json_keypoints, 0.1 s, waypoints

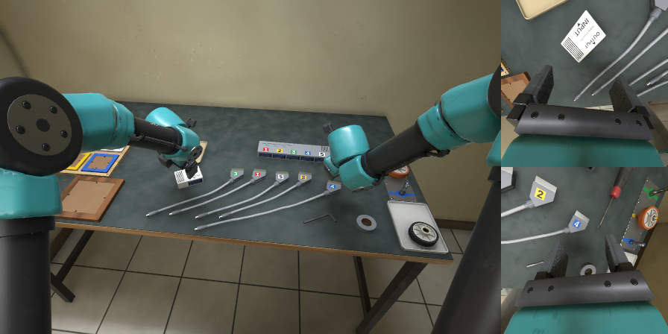R 585 -423 947, 44 -31 -84, 15 -90 40, 63. L 728 47 937, 34 -4 -94, -71 -67 -23, 94. Camera 51 -19 1508, 72 -17 -67, -23 -97 0
{"right": {"points": [532.3, -386.6, 1047.9, 579.2, -386.0, 929.9, 591.3, -460.9, 963.5]}, "left": {"points": [686.9, 51.6, 1050.3, 687.1, 8.9, 924.5, 767.9, 85.1, 950.5]}}

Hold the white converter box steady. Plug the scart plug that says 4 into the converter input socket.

{"right": {"points": [547.3, -397.3, 1020.9, 600.9, -390.6, 906.0, 585.2, -470.1, 924.0]}, "left": {"points": [692.2, 26.9, 1023.3, 717.2, -23.8, 903.1, 755.6, 82.1, 920.5]}}
